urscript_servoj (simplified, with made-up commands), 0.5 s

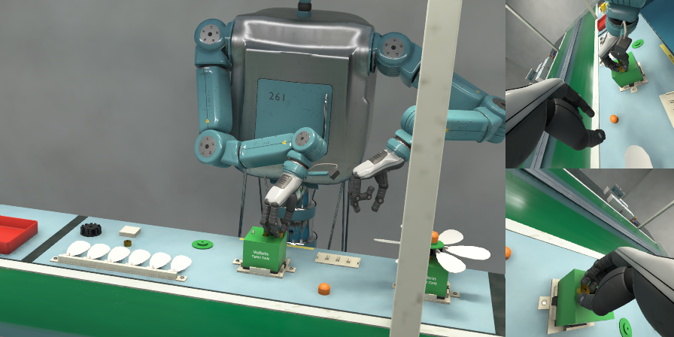R joints 30 -5 -67 96 -17 -115 91, 371 28 101, 0 0 -100, 84 -55 0, 11, tips 15 34 123, 23 61 124, 6 59 123. L joints 35 63 -38 119 80 -62 -21, 407 232 204, 1 0 -100, -47 88 0, 16, tips 15 -25 124, 16 -68 125, 7 -44 74. Torso joints 349. Base. Camera 2046 339 810, -93 -21 -31, -24 97 5
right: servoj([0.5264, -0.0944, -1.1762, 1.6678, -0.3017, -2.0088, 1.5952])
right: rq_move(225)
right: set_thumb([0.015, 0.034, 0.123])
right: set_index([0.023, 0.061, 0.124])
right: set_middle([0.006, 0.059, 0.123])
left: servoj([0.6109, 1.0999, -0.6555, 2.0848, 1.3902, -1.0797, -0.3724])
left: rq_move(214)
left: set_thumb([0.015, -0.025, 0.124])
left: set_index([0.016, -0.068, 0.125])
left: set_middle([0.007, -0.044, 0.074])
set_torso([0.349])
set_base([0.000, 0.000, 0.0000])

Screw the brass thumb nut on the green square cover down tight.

right: servoj([0.6216, 0.1103, -1.2873, 1.8628, -0.0971, -1.7765, 1.3462])
right: rq_move(220)
right: set_thumb([0.015, 0.033, 0.123])
right: set_index([0.023, 0.062, 0.124])
right: set_middle([0.006, 0.060, 0.123])
left: servoj([0.6101, 1.1001, -0.6555, 2.0842, 1.3907, -1.0790, -0.3733])
left: rq_move(215)
left: set_index([0.015, -0.068, 0.125])
set_base([0.000, 0.000, -0.0001])
